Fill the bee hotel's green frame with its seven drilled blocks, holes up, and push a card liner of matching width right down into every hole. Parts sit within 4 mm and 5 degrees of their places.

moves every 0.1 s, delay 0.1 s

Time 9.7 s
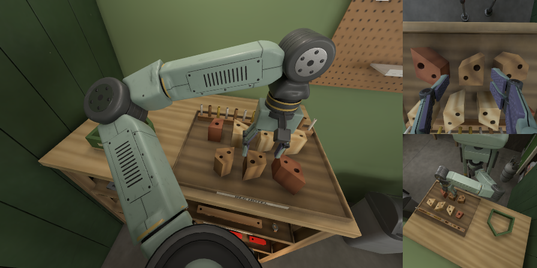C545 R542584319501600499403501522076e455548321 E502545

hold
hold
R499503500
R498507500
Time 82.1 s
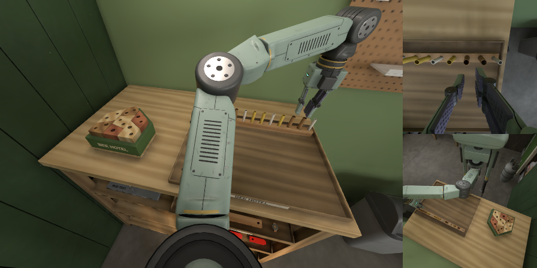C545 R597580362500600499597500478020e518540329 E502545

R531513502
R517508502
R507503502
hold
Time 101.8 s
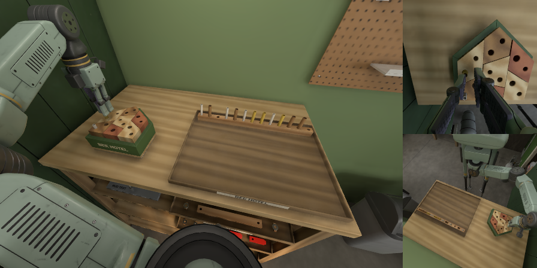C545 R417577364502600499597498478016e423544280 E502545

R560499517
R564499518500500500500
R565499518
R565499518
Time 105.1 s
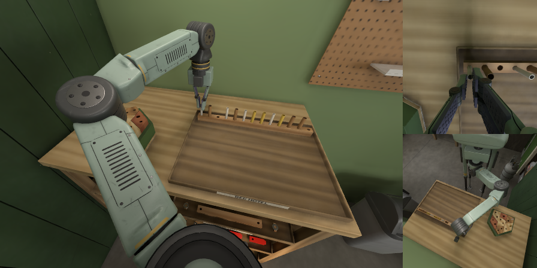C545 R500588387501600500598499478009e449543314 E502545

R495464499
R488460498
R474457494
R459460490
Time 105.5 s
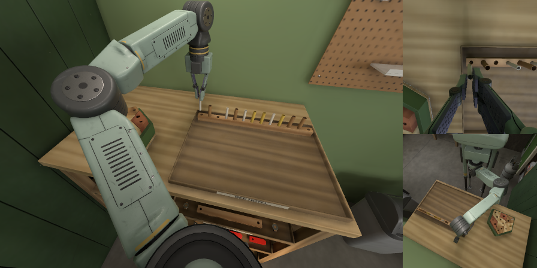C545 R497573386501600500597499478009e450537311 E502545

R446469487
R441482486
R439493486
R440498486
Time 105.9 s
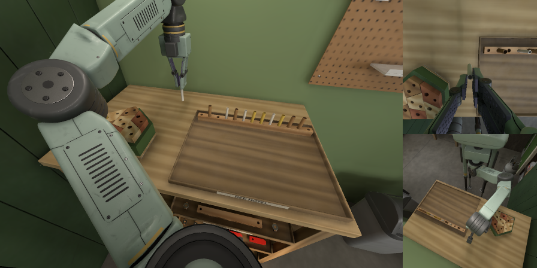C545 R475562381501600500598499478009e442534302 E502545

R438500486
R438501485
R439501486
R438501486
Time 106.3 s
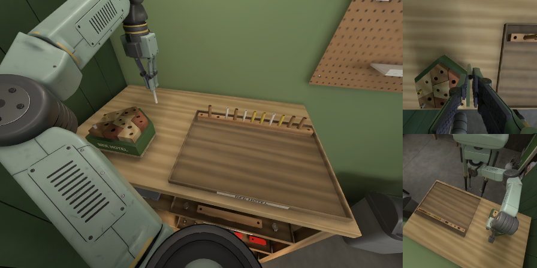C545 R450562375501600500597499478009e433536292 E502545

R441501486
R445501486
R454503489
R465505492
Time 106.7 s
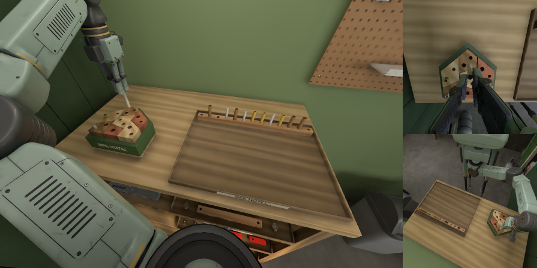C545 R426562370502600500597498478009e429538287 E502545

R479504495
R490502498
R497501500
hold
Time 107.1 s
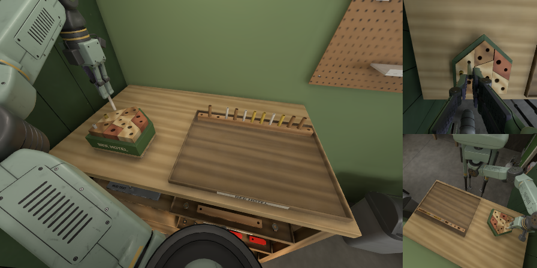C545 R418564368501600500597499478009e428539286 E502545

R500500500
hold
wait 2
R500501502
R501501503
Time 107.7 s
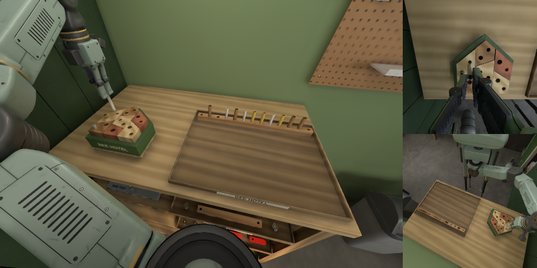C545 R418564368501600500598499478009e428539286 E502545

R501503503
R501506502
R500511501
R500514500
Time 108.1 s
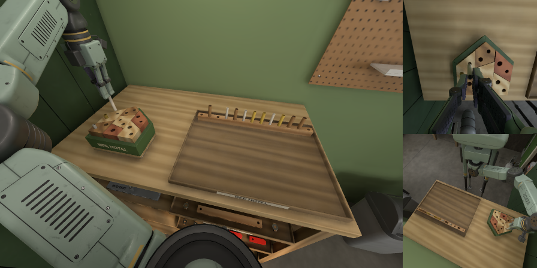C545 R418566369501600500598499478009e427540286 E502545

R500516499
R500519499
R500521500
R500521500
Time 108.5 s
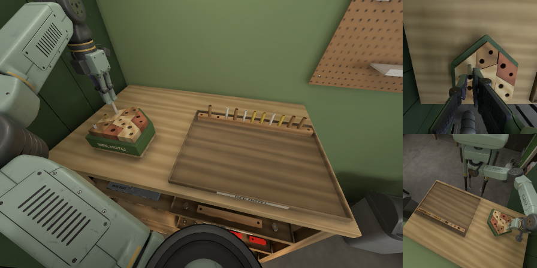C545 R418573369501600500598499478009e425544284 E502545

R501520500
R500520500500500499500
R500517500
R500514500
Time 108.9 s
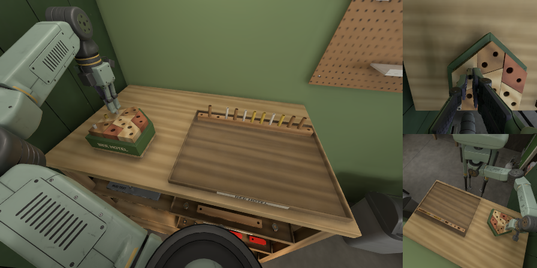C545 R418581369501600500598499478009e422548283 E502545

R500509500
R500505500
hold
hold
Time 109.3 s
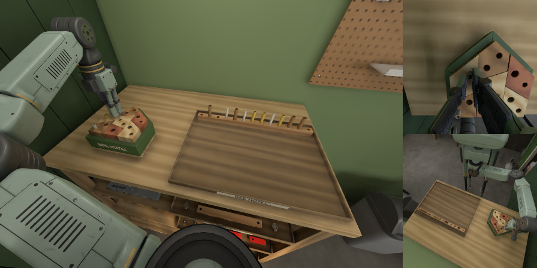C545 R418584369501600500597499478009e422549282 E502545

R500501500500500500505
hold
hold
hold
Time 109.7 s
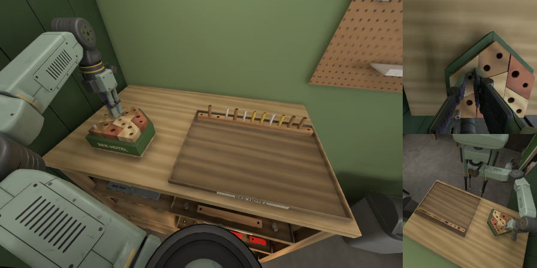C545 R418585369501600500597499478014e422549282 E502545

R500498500
R500494500
R504486501
R511478502
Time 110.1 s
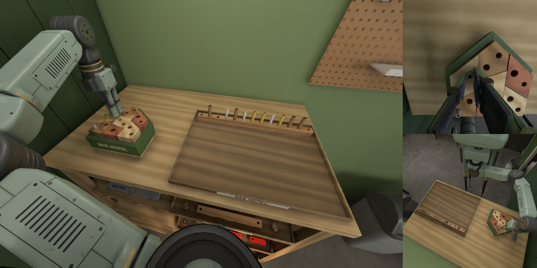C545 R419582369501600500598498478015e422548283 E502545

R525478504
R541486507
R554495510499500500510
R563499512
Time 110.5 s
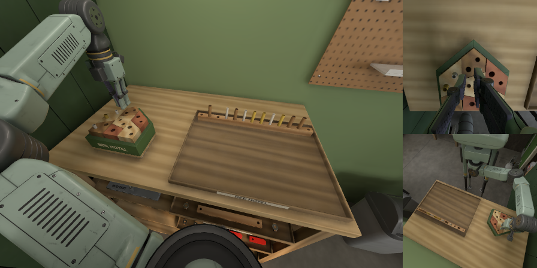C545 R434576372501600500598499478015e426543286 E502545

R565500512500500500500
R567499512
R565499511
R566499511
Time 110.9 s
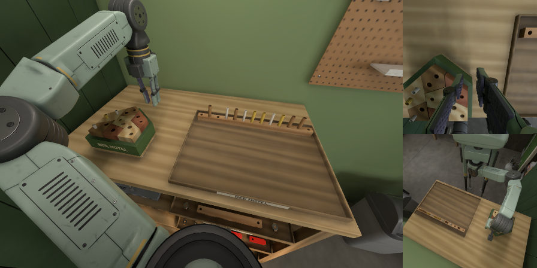C545 R461576376501600499598499478025e432541295 E502545

R565500512
R564501512500500500500
R566507512
R565515511
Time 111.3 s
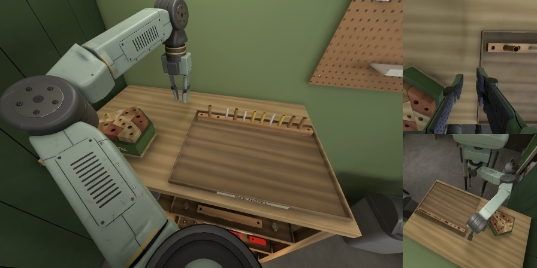C545 R488577381500600499598499478025e443539307 E502545

R556520510
R547521508
R533515506
R518507503
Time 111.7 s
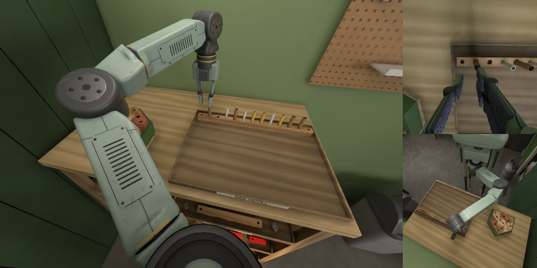C545 R508584384500600499598499478025e452541315 E502545

R507502502
hold
hold
hold
R499503500
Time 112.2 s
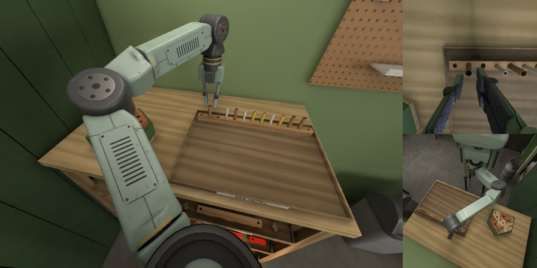C545 R509585385501600499598499478025e453541316 E502545

R498507500
R499511500
R500511500
R500508500
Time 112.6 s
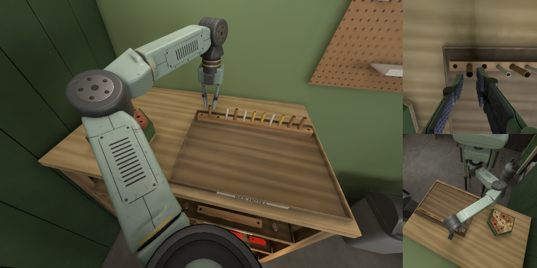C545 R509588385501600499598499478025e452543316 E502545

R500504500500500500486
R500502500
hold
hold
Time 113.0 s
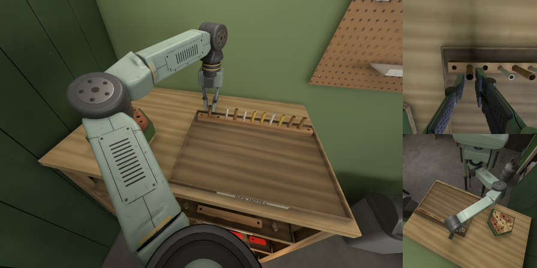C545 R509590385501600499598499478014e451543317 E502545

R500499500
R500497500
R500493500500500500497
R500484500500500500497
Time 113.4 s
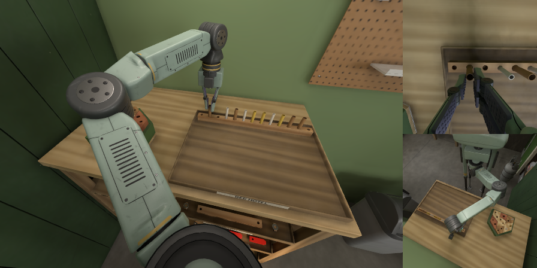C545 R509589385501600499598499478014e452543316 E502545

R499473500500500500497
R494464498500500500506
R486458496
R472457490
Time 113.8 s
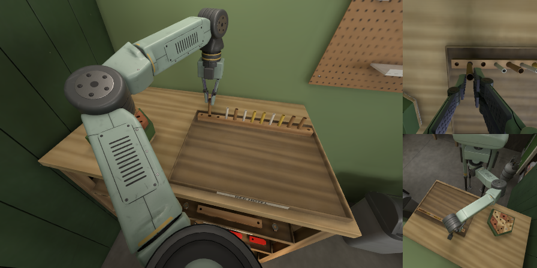C545 R507577384501600499597499478013e453537314 E502545

R458460485
R447471481
R441482480
R439493479
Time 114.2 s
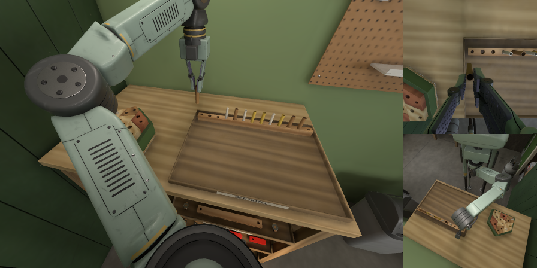C545 R490563378501600500598499478013e444533303 E502545

R439499478
R438501478
R440501479
R440501479
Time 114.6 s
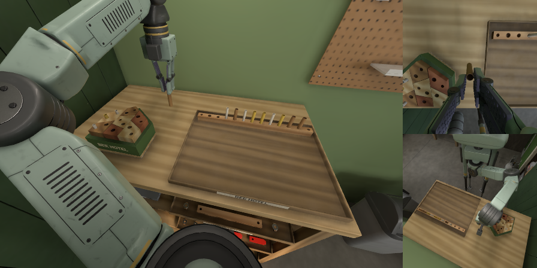C545 R464562369501600500598499478013e432535290 E502545

R440501479
R439500478
R440500479
R441500479
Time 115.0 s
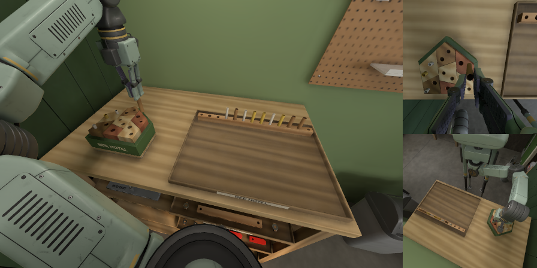C545 R439562360501600500598499478013e425538278 E502545

R445501481
R454503483
R465505487
R479504493
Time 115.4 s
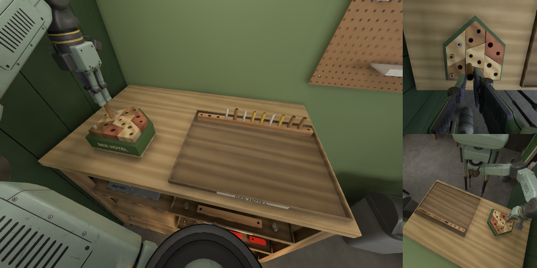C545 R419563353501600499598498478013e422540271 E502545

R489503497
R496501499
hold
R500500500
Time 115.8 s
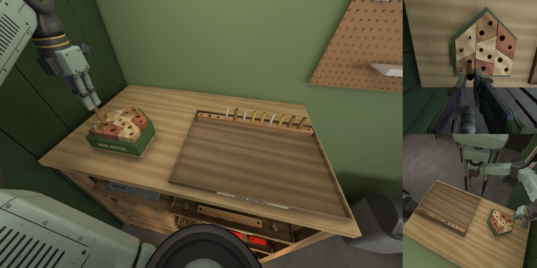C545 R414564352501600499598499478013e421541270 E502545

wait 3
R500500502
R501501503501500499500
R501504503
R501507502
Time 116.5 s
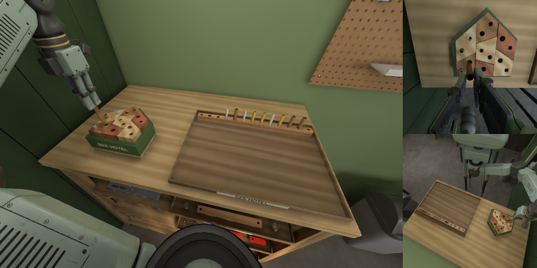C545 R414564352502600500598498478013e421541271 E502545

R500510501
R500513500
R500517500
R500519500
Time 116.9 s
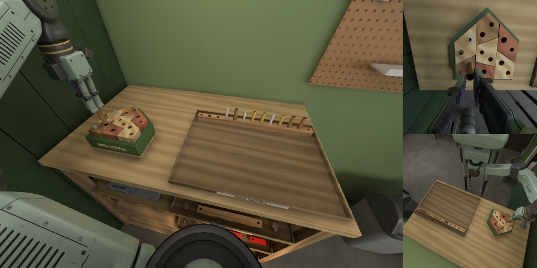C545 R414569353501600500598499478013e419544270 E502545

R500521500
R500520500
R500520500
R500520499e497504495
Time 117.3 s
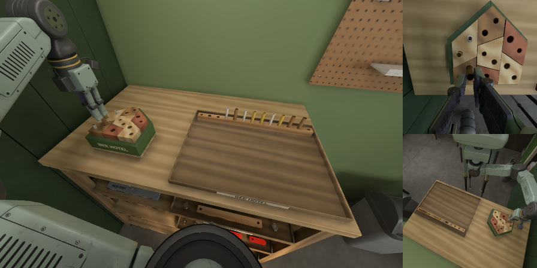C545 R414577353502600500598499478013e417548268 E502545

R500518500e499500494
R501514500e500497495
R500509500
R500505500
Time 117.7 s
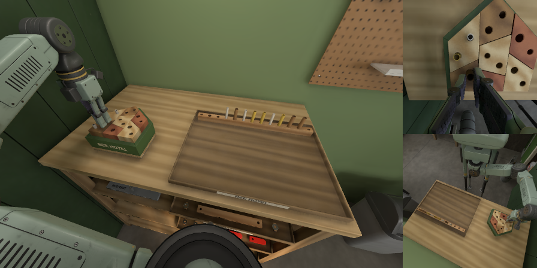C545 R415584353501600500598499478013e417548266 E502545

hold
hold
R500501500499500500510
R500501500499500500505
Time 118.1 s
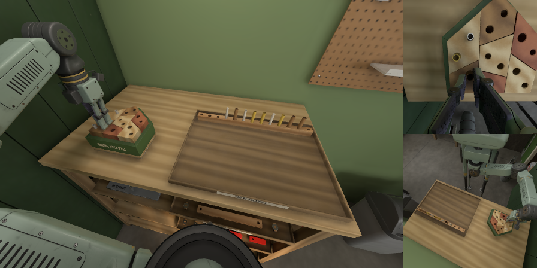C545 R414584353501600500598499478013e417548266 E502545

hold
hold
R500497499
R500493500
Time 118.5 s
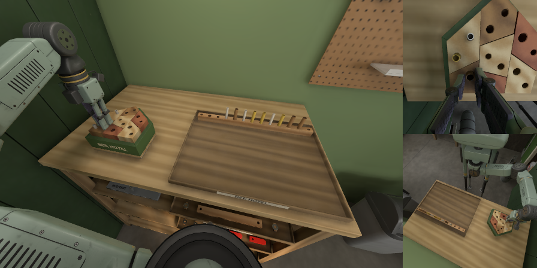C545 R414584353501600499598498478019e417548266 E502545

R505486500
R513478502
R527479503
R544487504
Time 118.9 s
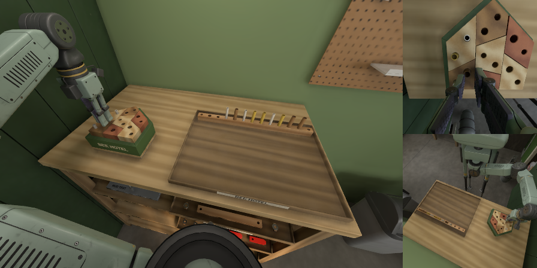C545 R418578353501600500598499478019e419544267 E502545

R558495506500501500504
R566498507
R568500507
R568500507
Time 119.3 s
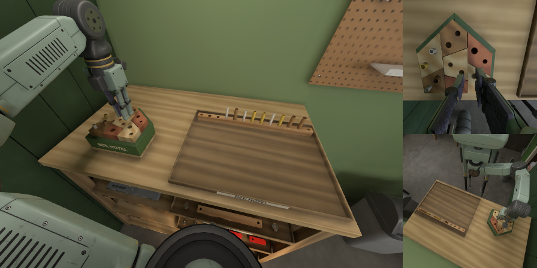C545 R442576355501600500597499477022e422540272 E502545

R568500506
R568499507
R569499507e514501535
R568500507e517503538
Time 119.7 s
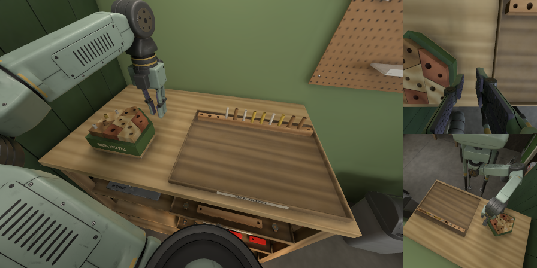C545 R470575358501600500597499477022e428537283 E502545

R569501507e522498537
R569500506e526501542
R568498507e528504542
R567500507e534499539
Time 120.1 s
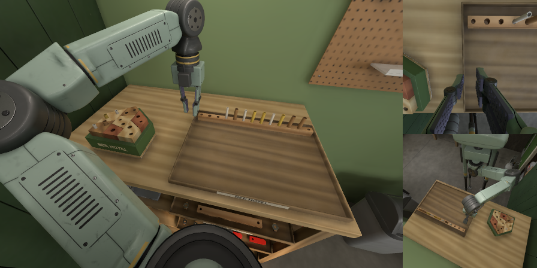C545 R498575360501600499597499477022e438538300 E502545

R568500507e540496538
R570499506e543504541
R567500507e546505538
R568500507e550500532
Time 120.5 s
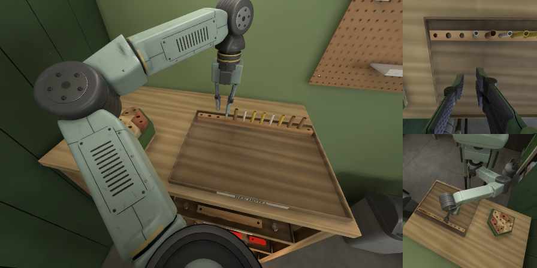C545 R526575363501600499597499477022e456538316 E502545

R567500507e553495526
R567500506501500500500e556496523
R568506507
R566514507
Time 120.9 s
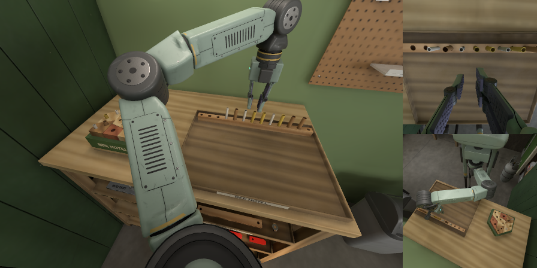C545 R554575365500600499597499477023e479537326 E502545

R561520507
R549521506
R533516504
R518509503
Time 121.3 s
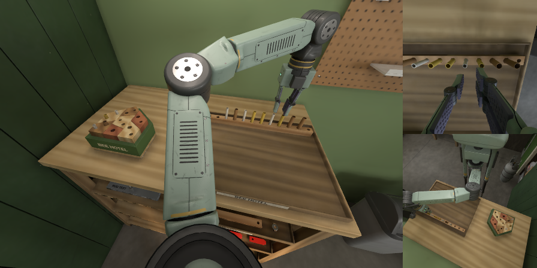C545 R577583367500600499597499477023e498541331 E502545

R507503502
hold
R500500501
hold
